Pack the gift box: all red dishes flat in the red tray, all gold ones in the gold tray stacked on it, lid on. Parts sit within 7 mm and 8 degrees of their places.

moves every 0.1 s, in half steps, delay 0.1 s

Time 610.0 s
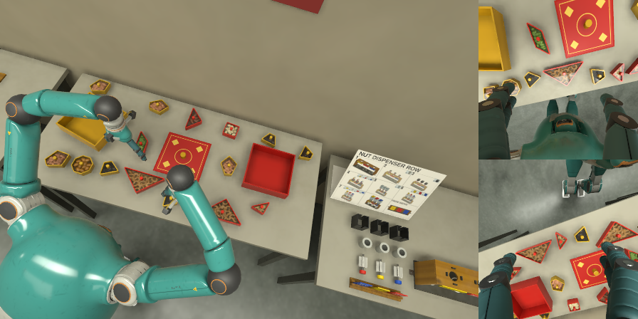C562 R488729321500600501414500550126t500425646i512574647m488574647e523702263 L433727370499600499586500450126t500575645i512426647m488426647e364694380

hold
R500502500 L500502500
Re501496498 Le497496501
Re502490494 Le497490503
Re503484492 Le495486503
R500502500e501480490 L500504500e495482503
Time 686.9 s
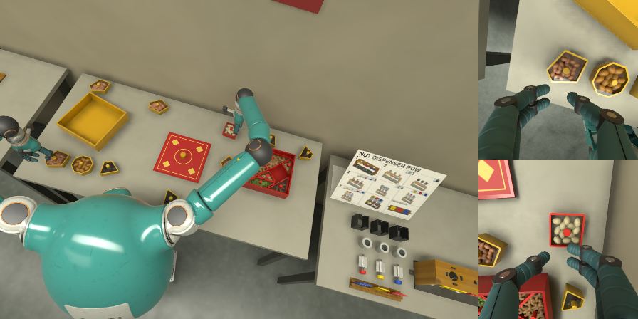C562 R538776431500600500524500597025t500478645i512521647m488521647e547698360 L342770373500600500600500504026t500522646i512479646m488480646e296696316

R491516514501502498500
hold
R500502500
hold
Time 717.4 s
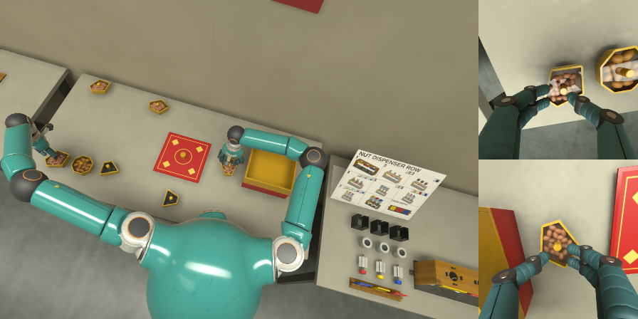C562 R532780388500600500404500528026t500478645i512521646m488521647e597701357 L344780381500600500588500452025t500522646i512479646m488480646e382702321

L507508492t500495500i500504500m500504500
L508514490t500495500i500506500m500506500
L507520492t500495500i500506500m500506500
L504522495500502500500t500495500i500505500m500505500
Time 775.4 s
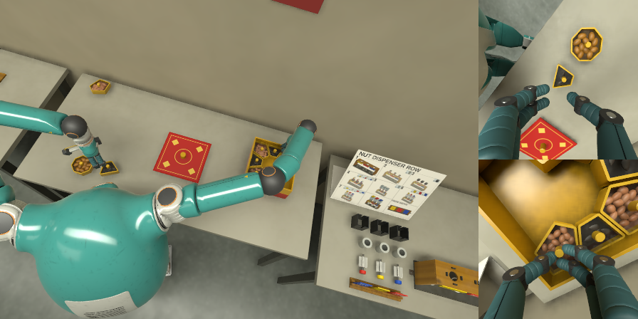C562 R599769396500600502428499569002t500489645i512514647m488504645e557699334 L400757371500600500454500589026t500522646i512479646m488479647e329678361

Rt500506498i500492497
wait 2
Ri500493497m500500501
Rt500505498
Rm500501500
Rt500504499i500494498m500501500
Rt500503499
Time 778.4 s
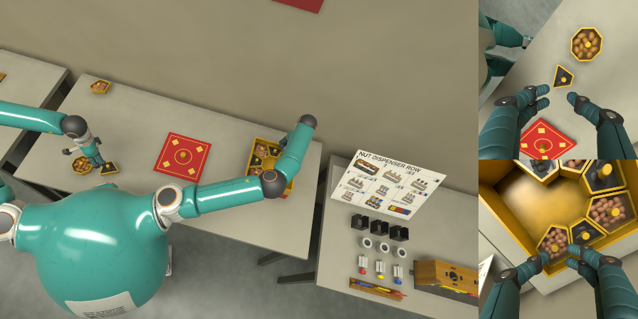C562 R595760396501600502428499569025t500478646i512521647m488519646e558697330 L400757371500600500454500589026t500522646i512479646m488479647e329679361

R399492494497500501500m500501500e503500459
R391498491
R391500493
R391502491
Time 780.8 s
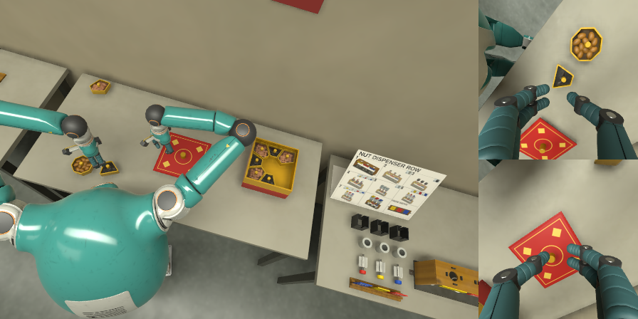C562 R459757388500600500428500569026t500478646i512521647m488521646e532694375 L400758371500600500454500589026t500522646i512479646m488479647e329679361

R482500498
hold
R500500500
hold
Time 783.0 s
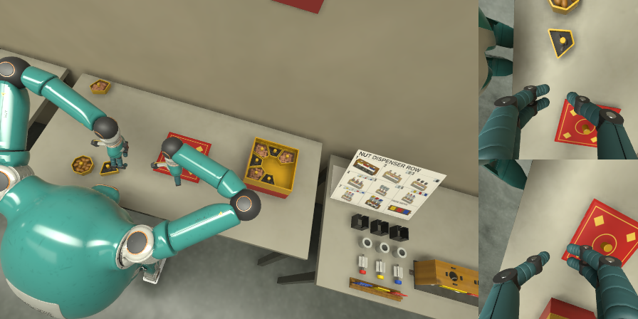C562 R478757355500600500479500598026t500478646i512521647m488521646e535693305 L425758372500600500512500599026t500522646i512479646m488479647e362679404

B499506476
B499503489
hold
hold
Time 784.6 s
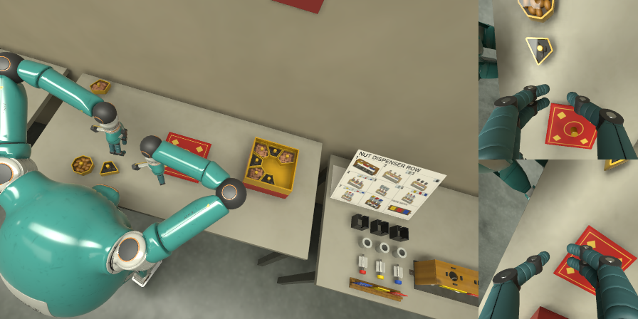C562 R459757358500600500461501592026t500478646i512521647m488521646e525693320 L419757388500600499512501599026t500522646i512479646m488479647e351682408

R408500529501468503500 L458500583502490501500
R410502529499470502500 L456500582502492501500
R413506528500470500500 L456500582500492500500e453510491
R411516527502468501500 L456500582500490500500
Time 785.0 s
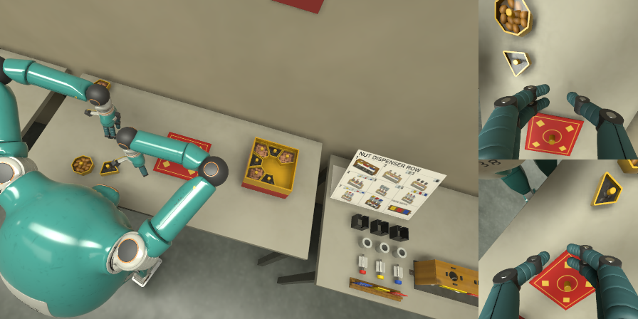C562 R439758364500600499440501580026t500478646i512521647m488521646e511693337 L410757406500600500505500600026t500522646i512479646m488479647e338686408

R411528527502468501500 L458500581502490501500
R413544528500470500500e419524553 L458502583502490501500
R412556530500470500500 L457500585502492501500
R413560528501470503500 L456500582502492501500
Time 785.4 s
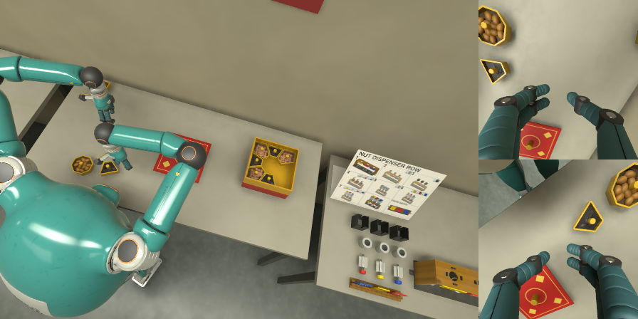C562 R418767371501600499422501562026t500478646i512521647m488521646e489698353 L399757426500600499497501600026t500522646i512479646m488479647e328689406

R416562525501470503500 L456500582502490501500
R430550521502476501500 L458500583502490501500
R446538516502482501500 L458500583502492501500
R467524510502488501500 L456504582502490501500
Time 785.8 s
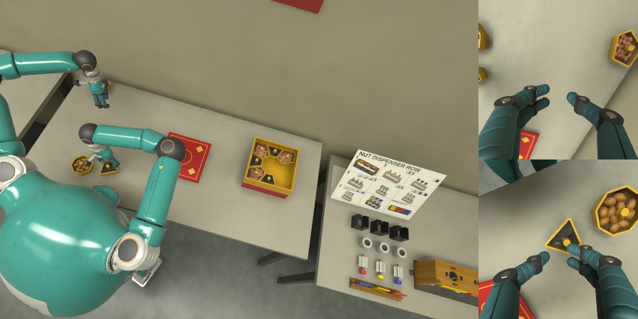C562 R402778376500600500412501547026t500478646i512521647m488521646e474707359 L390758444500600500490500600026t500522646i512479646m488479647e326692406

R485512506 L458510583502490501500e512508508
R495504503 L458522581499492502500
L458534581502492501500
L456548582502490501500
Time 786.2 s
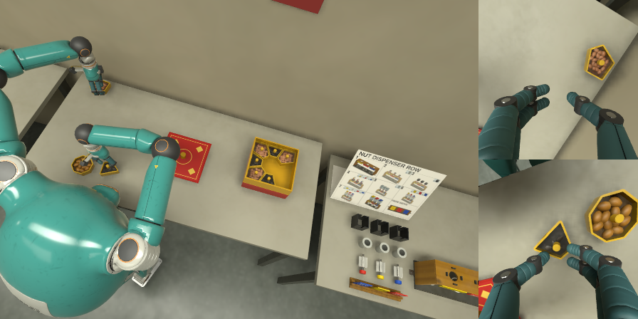C562 R400779377500600500411500545026t500478646i512521647m488521646e471708359 L381762462500600499484501599026t500522646i512479646m488479647e329696409

L456556582502490501500
L458560577502492501500
L462556570502492501500
L471546556502494501500
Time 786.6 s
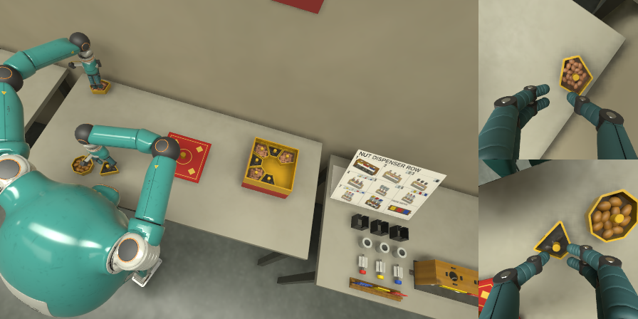C562 R400779377500600500411500545026t500478646i512521647m488521646e472708359 L373773476500600500478500598026t500522646i512479646m488479647e335702412

L478536541502496501500
L488520523
L494510511500498500500
hold
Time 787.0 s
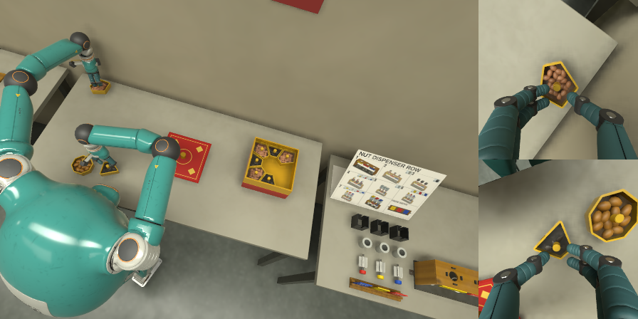C562 R400779377500600500411500545026t500478646i512521647m488521646e472708359 L369779484500600500475500597026t500522646i512479646m488479647e342710415

L499502502
hold
L500500500
hold
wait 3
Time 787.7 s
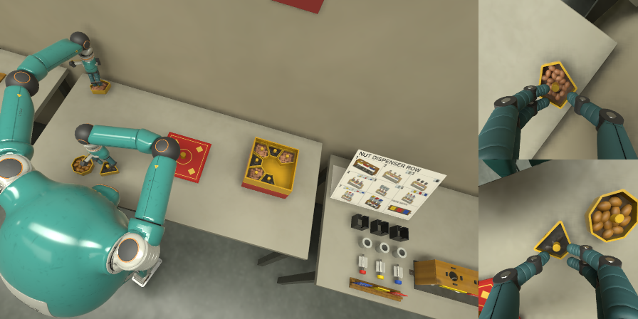C562 R400779377500600500411500545026t500478646i512521647m488521646e472708359 L369779484500600500475500597026t500522646i512479646m488479647e342711415

R503500499 L501500498
hold
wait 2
R502504501t500505500i500495500m500495500 L501504498t500495500i500505500m500505500
R503510499 L502510494
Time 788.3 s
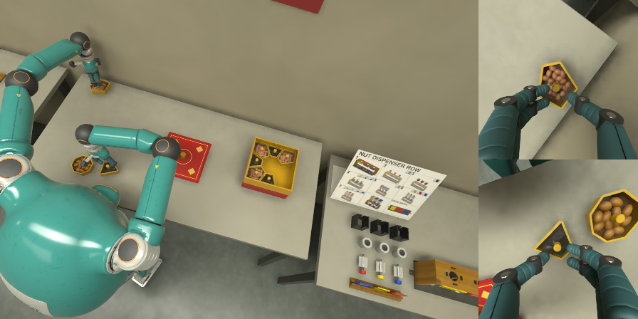C562 R401779377500600500411500545024t500479646i512520647m488520647e472708359 L369780484500600500475500597024t500521646i512480646m488480647e342710415

R503518497499498502500t500506500i500495500m500495500 L502518494t500495500m500505500
R503522499t500505500i500495500m500495500e502508501 L501524496t500495500i500505500m500505500
R504520501t500505500i500495500m500495500 L501522498t500495500i500505500m500505500
R500514500t500505500i500495500m500495500 L500514500t500495500i500505500m500505500
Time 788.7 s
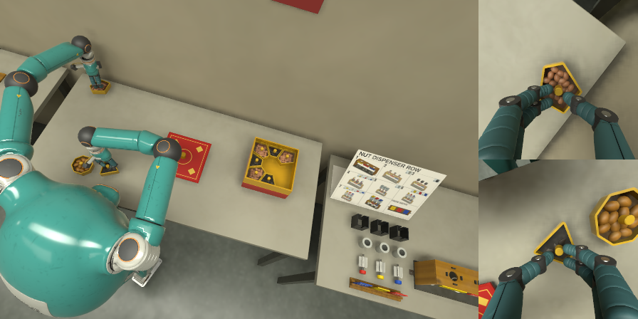C562 R401783376499600500410500544012t500485646i512515647m488514647e473710359 L369784483500600500475500597013t500515646i512485647m488486647e341712415

R500508500t500503499i500497499m500498499 L500508500i500505500m500504500
R500504500t500510495i500492496m500493497 Lt500491496i500506497m500506497
R500502500t500517491i500486494m500489495 Lt500483491i500512494m500511494
Ri500486494 Lt500482490i500514493m500511494
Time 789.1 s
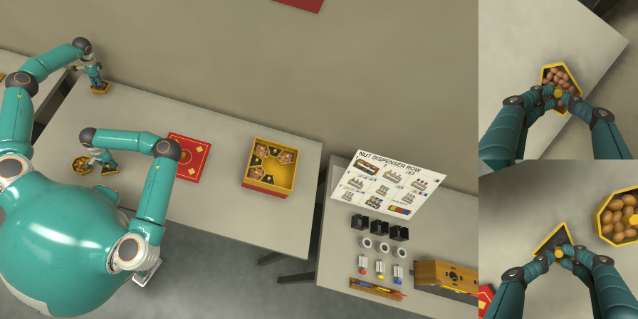C562 R401785376499600500410499544004t500489645i512513646m488508645e473710359 L369785483500600500475500597004t500511645i512487646m488492645e341712415

Rt500515492i500484493m500493496 L500500500t500485493i500515494m500507497
Rt500509496i500487495m500501500 Lt500485493i500518493m500505499
R500494500t500503499i500491497m500506503 L499496497t500484492i500519493m500504499
R500488500 L496488492
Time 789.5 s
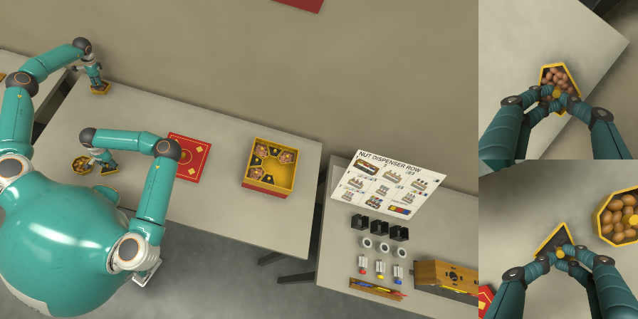C562 R401784376499600500410499544001t500490644i512514647m488504643e473710359 L369785483500600500475500597000t500508644i512486646m488500642e341712415

R500474500m500503502 L486472479502500501500t500486493i500518493m500502499
R500464500t500506498i500490497 L478462463t500488495i500516494m500501500
R500468500 L472464451t500490495i500515494
R500482500 L468476443t500491496i500514495m500500501
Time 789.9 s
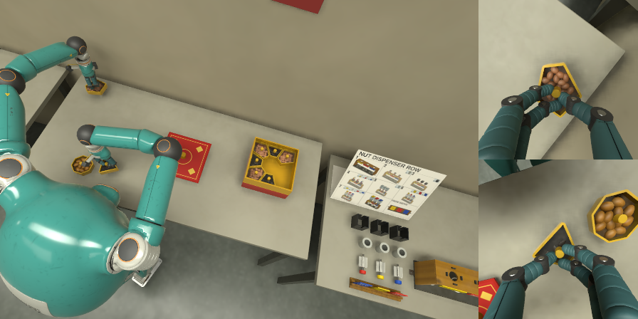C562 R401779376499600500410499544003t500490645i512513647m488507645e473708359 L366779477500600501475499597000t500508644i512486647m488499642e334707413

R499492502 L470488446t500492496i500513495m500499500e442470470
Ri500490496m500499500 L476496458t500493497i500512496m500498501
Rt500507497i500489495m500498499 L484500473t500494498m500498501
Rt500508497i500488495m500497499 L492500487t500495498m500498501
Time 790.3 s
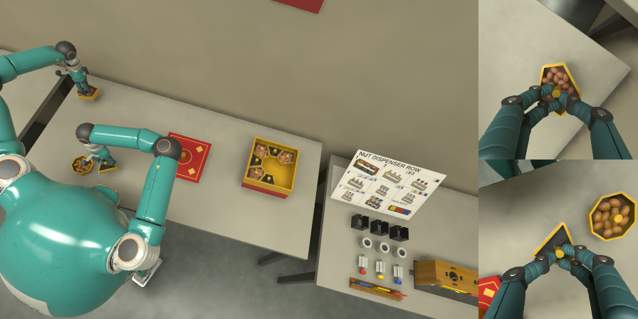C562 R401777377499600500410500544003t500490645i512513647m488506645e473707359 L360777467500600501475499597000t500509645i512486647m488498643e321701407

Rt500509496i500487495 L497500495
Rt500510496m500497499 Lt500495498i500510497m500498501
Lt500496498i500509497m500498501
Ri500486494
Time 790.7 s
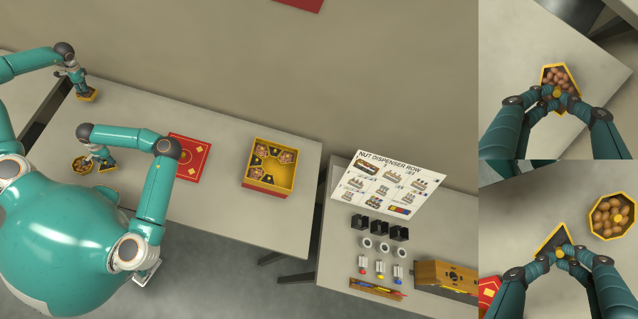C562 R401777377499600500410500544001t500491645i512513647m488503643e473707359 L359777466500600500475499597001t500510645i512486647m488496644e319701405

Rt500508497i500487495 Lt500496498m500498500
Rt500507497i500488495m500501500 Lt500496498i500509496
Ri500489496
Rt500506498m500502501 Lt500494498i500510496m500501500
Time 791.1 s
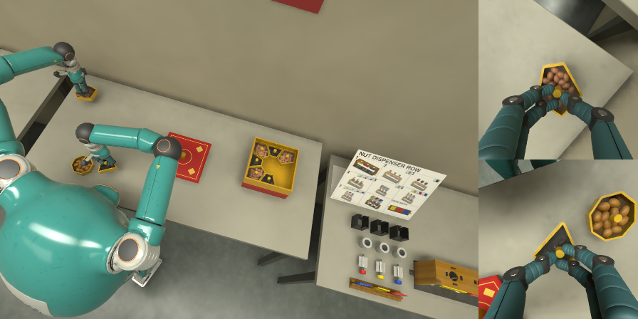C562 R401777377499600500410500544001t500490645i512514647m488503643e473707359 L359777466500600500475500597003t500511645i512487647m488494644e319701406

Lt500491496i500511495m500503499
Lt500490496i500512495 B500498500
Rt500505497i500490496 Lm500503499 B501496501
Rt500505498m500501501 Lt500491497m500501500 B501493501
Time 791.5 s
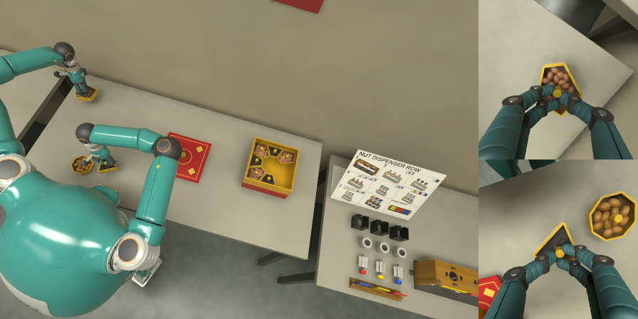C562 R402777376500600500410500544002t500490645i512514647m488504644e474707359 L359777466500600500475500597001t500510645i512487647m488497643e320701405

Rt500504498i500491496m500502500 B501490502
Rt500505498i500489496m500501500 Lt500493497i500511496m500499500 B502487502
Lt500494497i500510496 B503485502
Rt500507497i500489496m500499500 Lt500496498i500509497m500498501 B503482502
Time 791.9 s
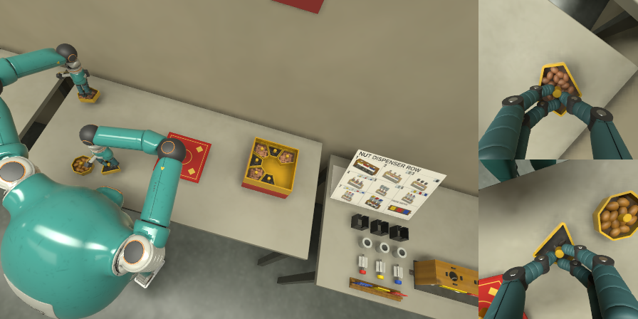C562 R405777375500600500410500543003t500489645i512513647m488506644e477707358 L363777464500600500474500597001t500510645i512487647m488497643e323701404

Rt500508497i500488496 Lm500497501 B503479503
Ri500488495 Li500510496m500498501 B503477504
B504475504
Rt500506498i500489496 B505472504
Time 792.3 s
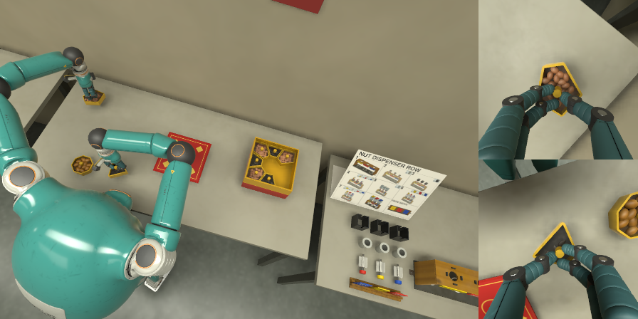C562 R415777371500600500409500542002t500490645i512513647m488505644e487707355 L371777460500600500473500596003t500511645i512487647m488495644e332701399

R502500501 B505470504
Rt500505498i500490496m500501500 Lt500494498i500510496m500501500 B505469505
Ri500491496 Li500511496 B505467505
Rt500504498 B505466505
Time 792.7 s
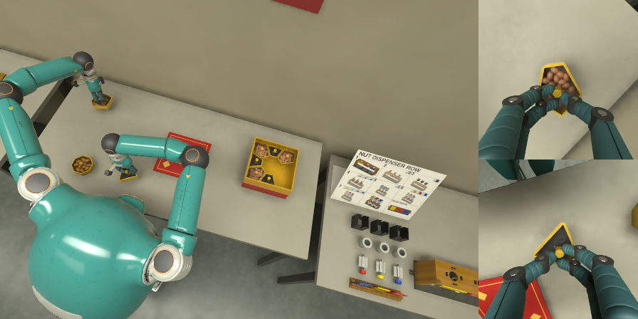C562 R425777368499600500409500541003t500490645i512513647m488505644e496707352 L380777456500600500472500596003t500511646i512487647m488495645e341701395

Ri500491497m500501501 Li500510496 B505464505
Rt500505498i500490496 Li500509497 B506463506
Rt500507497i500489496m500499500 Lt500495498i500508497m500499500 B506462506
Lt500496498 B507461506
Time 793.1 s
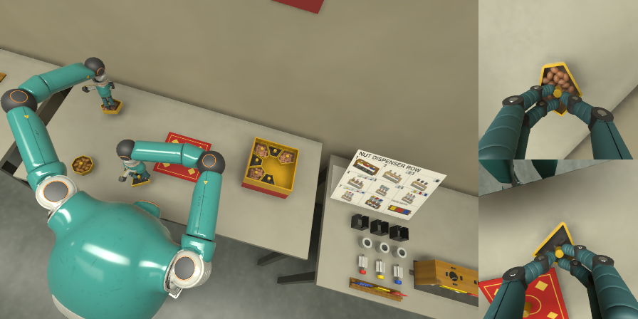C562 R441777362500600500408500540003t500489645i512513647m488506645e513707348 L394777449500600500470500595003t500511646i512487647m488495644e357701387

Lm500498501 B507460506
Rt500506498 B506460506
Lt500495498i500509496m500499500 B506460506
Lt500494498i500510496m500501499 B506461506
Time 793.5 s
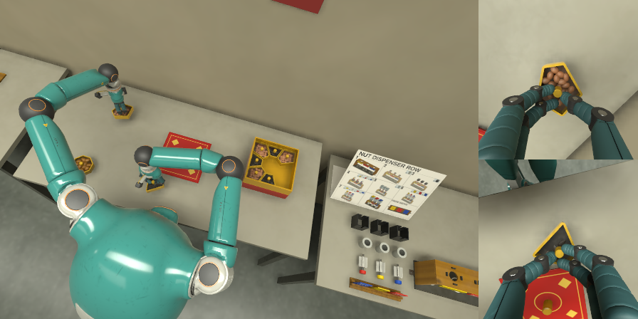C562 R456777357499600500407499538003t500489646i512513647m488505645e529707344 L408777443500600500469500595004t500511646i512487647m488494645e372701380

Ri500491497 B506461506
Rt500505498m500501500 Lt500493497 B506461506
Li500510496m500501500 B506462506
B506462505
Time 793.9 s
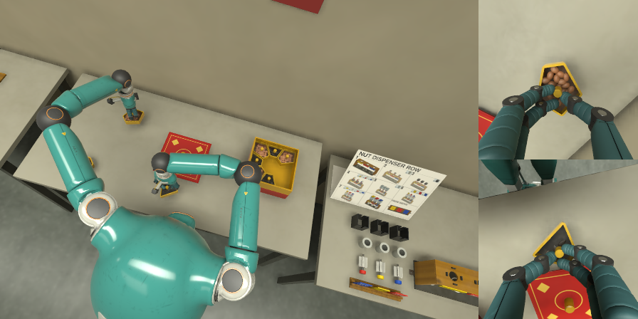C562 R471777352499600500407499536003t500489646i512513647m488506645e544707341 L422777438499600500467500594003t500511645i512487647m488495644e387701374

Rt500504498m500501500 B506464505
L500500500 B506465505
B505466505
Rt500506498i500490496m500499500 B505468505
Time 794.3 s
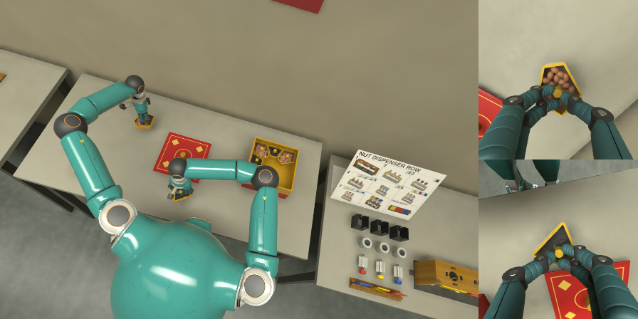C562 R485777348499600500406499535004t500489645i512513647m488506645e558707338 L434777433499600500465500594002t500511645i512487647m488495644e400701369

Rt500508497i500489495 B505470505
Rm500498499 B504472504
B504474504
Rt500507498i500490496 B504477503
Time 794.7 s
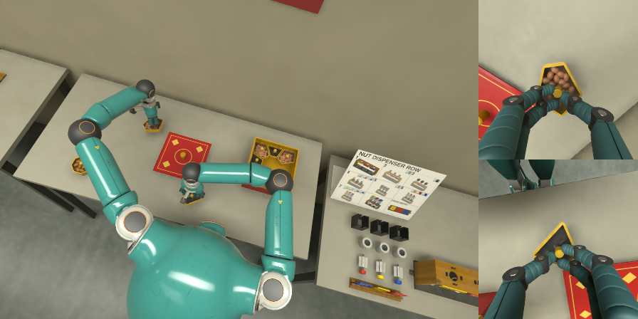C562 R496777345499600500406499534002t500489645i512512647m488505644e569707336 L444777429499600500464500593002t500511645i512487647m488495644e411701365

B503479503
B503481503
Rt500506497m500501500 B503484503
Rt500505498i500491497m500502501 B502487502
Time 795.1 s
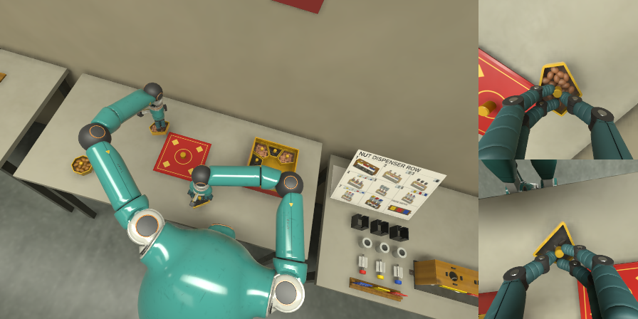C562 R503777343499600500406499533002t500489646i512513647m488505644e576707334 L450777427499600500463500593002t500511645i512487647m488495644e417701362

Rt500504498i500492497 B501489501
B501492501
B501495501
Rt500505498i500491496 Lt500494498
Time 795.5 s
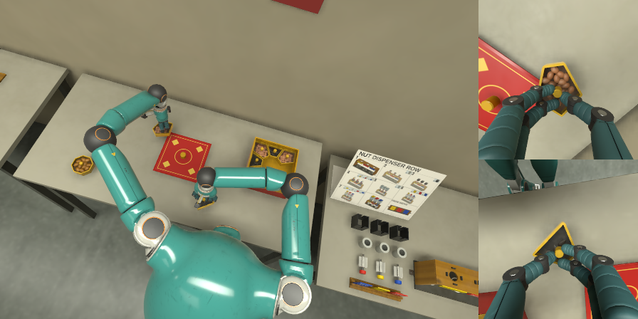C562 R507777342499600500405499532004t500489646i512513647m488506645e580707334 L454777425499600500463499593002t500511645i512487647m488495644e422701361

hold
Ri500490496
Rt500506498
Rm500499500 Lt500495498i500509496m500499500
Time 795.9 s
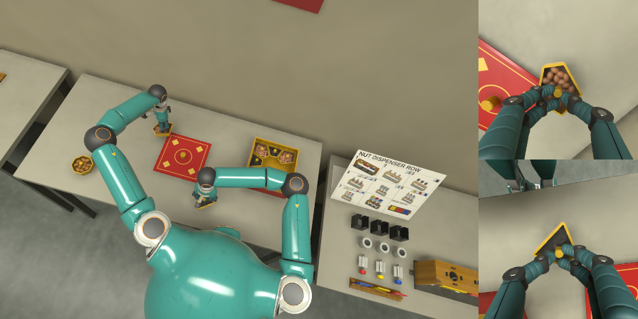C562 R507777342499600500405500532004t500489646i512512647m488506645e580707334 L454777426500600500463500593003t500511646i512487647m488495644e422701361

hold
hold
R502496501
R508490503500498500500t500505498i500491497m500501500
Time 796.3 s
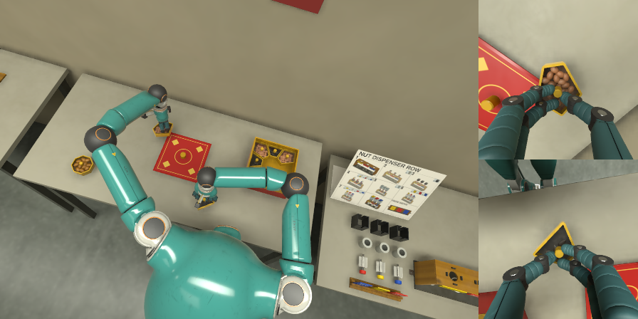C562 R507777342499600500405500532003t500489646i512513647m488505645e580707334 L454777426500600500463500593003t500511646i512487647m488494644e422701361

R520476509500494500500i500492497
R533460515500490500500t500504498 Lt500494497i500510496m500501500
R552444521500486500500
R567432526500482500500
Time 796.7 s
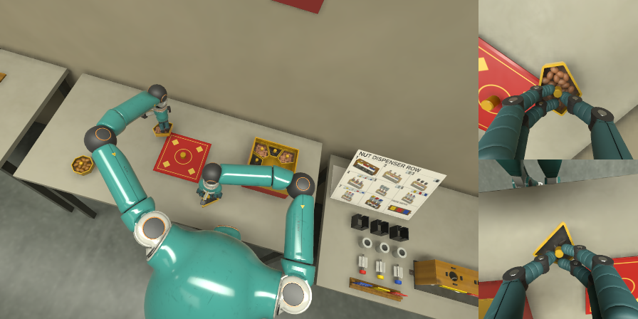C562 R514769345499600500403499526004t500489646i512513647m488506645e588703332 L454777426500600500463500593003t500511645i512487647m488495644e422701361

R578430532500478500500t500506498i500491496 Lt500493498i500511496m500501500
R583436536498476499500t500507497i500490496m500499500 Lt500492497i500512495m500502499
R585452537498474499500t500508497
R585468537500476500500i500490496e561490476 Lt500493497i500511496m500501500
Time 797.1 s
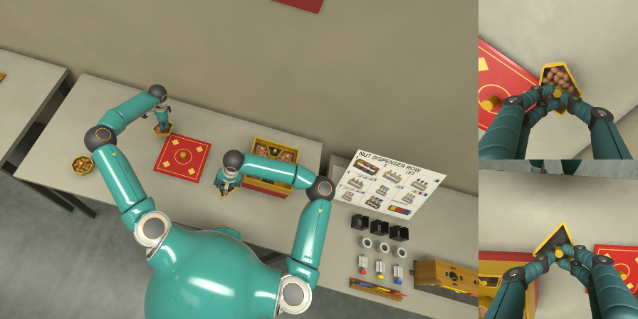C562 R532755352499600500400499508003t500489646i512512647m488506645e603699328 L454777426500600500463500593002t500511646i512487647m488496644e422701361

R585484535500476500500t500507497
R585494535501476498500 Lt500494498i500510497m500499501
R585500537501474498500 Lt500495498m500498500
R585500537500474500500 Lt500496498i500509496m500498500
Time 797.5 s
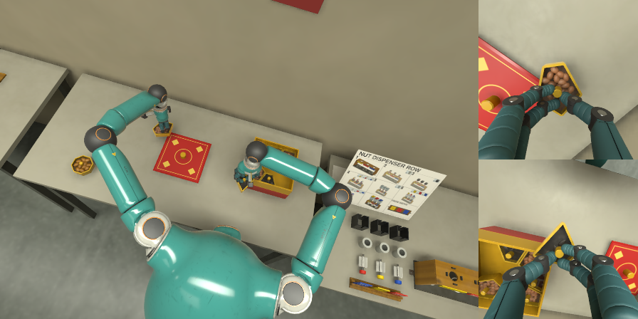C562 R550753360499600500400499490003t500489645i512513647m488505645e615700322 L454777426499600500463500593002t500511646i512487647m488496644e422701361

R585500537500476500500t500506498 Li500508497m500498501
R585500537501476498500i500491497 Li500507497m500498501
R585500537501474498500 Lt500494498i500508497m500500501
R583500536500474500500t500506498e530502478 Lt500493497i500509496m500501499
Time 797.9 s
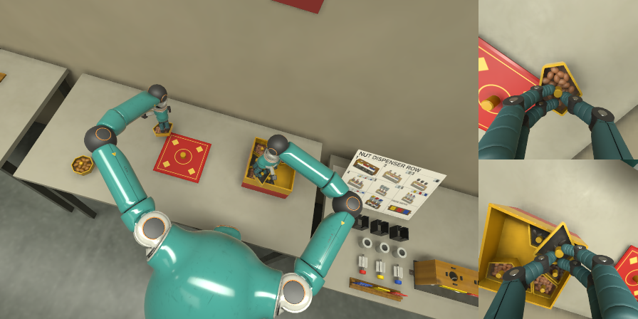C562 R568753368500600500404500472003t500489646i512513647m488505645e624703317 L454777426500600500463500593004t500511646i512487647m488494645e422701361

R585500535500476500500t500505498m500501500
R585498535501476498500t500504498
R580500533501476498500i500492497 Li500510496
R572500530500478500500m500501501 Lt500492497i500511496m500501500
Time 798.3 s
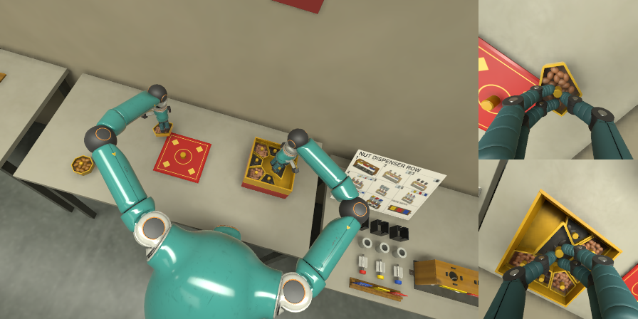C562 R587753375500600500411500455004t500489646i512513647m488506645e629704314 L454777426500600500463500593002t500511645i512487647m488495644e422701361

R557500525500484500500t500505498i500491496 Lm500502500
R542500518501488498500t500506498i500490496m500499500
R524502510501492498500 Li500512495m500501500
R511504504 Lt500493498i500510496m500499500
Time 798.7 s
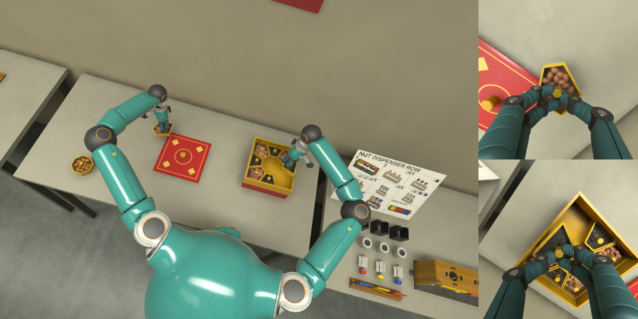C562 R596753379500600500415500447004t500489646i512512647m488506645e630705313 L454777426499600500463500593001t500510645i512487647m488497644e422701361

Ri500491497 Lt500494498
R500500500 Lt500495498i500509496m500498500
Rt500505498i500492497m500501500 Lt500496498i500508497m500498501
Rt500504498 Lm500498501
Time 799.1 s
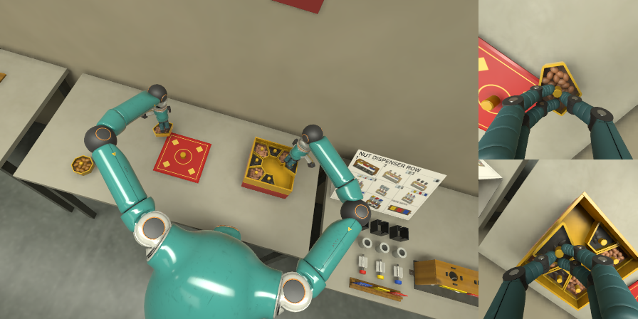C562 R597754379500600500415500447003t500489646i512513647m488506645e630705313 L454777426500600500463500593003t500511646i512487647m488495644e422701361

Ri500493497m500502500
Li500509497
Rt500505498i500491497m500499500 Lt500495498
Rt500508497i500490496m500498499 Lt500494498
R499500502t500509497i500489496m500496499
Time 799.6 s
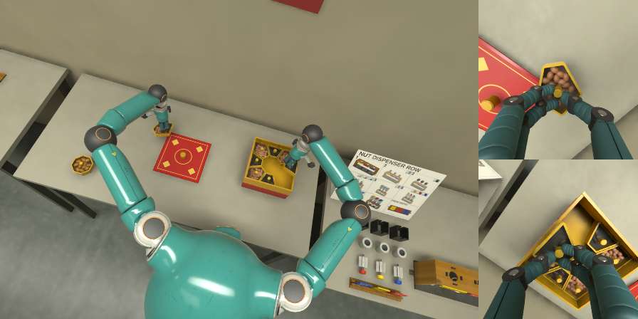C562 R597754379500600500415500447004t500489646i512513647m488507645e630705313 L454777426499600500463500593003t500511646i512487647m488494645e422701361

R494502504498498499500
R491506510t500507497m500499500
R491514508498498499500t500506497i500490496m500501500 Lt500496498i500508497
R497522503t500504499i500491497m500503501
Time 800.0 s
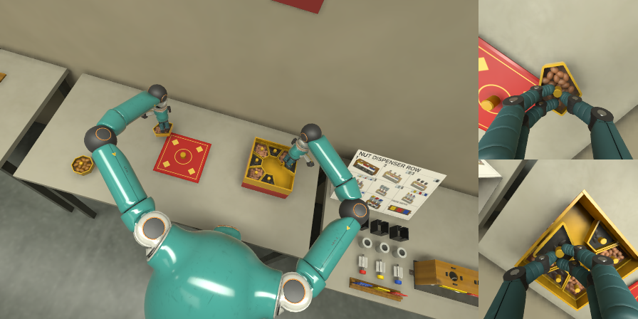C562 R595755380501600499416500446002t500490646i512513647m488504644e628706315 L454777426499600500463500593003t500511646i512487647m488494645e422701361

R504524499t500503499i500492497 Li500507497
R507522498 Li500508497
R504522499i500493497 Lt500495498i500509497
R501524498m500502500 Lt500494498m500501500
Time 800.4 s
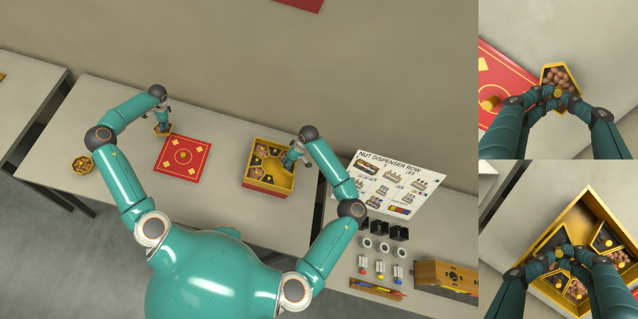C562 R596759380501600498416500445004t500489646i512513647m488506645e629708315 L454777426499600500463500593004t500511646i512487647m488494645e422701361

R500526500m500502501e503506499
R502526501
R503522503t500505498i500492497m500499500 Lt500495498i500508497
R503520503 Lt500496498m500499500
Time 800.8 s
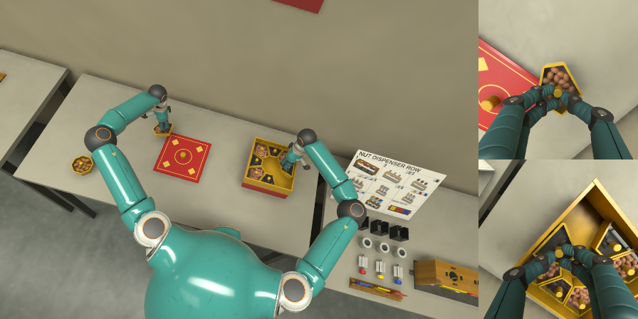C562 R596765381501600498416500445005t500489646i512513647m488508646e629710315 L454777426499600500463500593003t500511646i512487647m488495645e422701361

R501516503i500493497 Li500507497m500498500
R502512501 Lt500497499
R500506500 Lt500496498
R500504500t500504498 Lt500493498i500509497m500501500
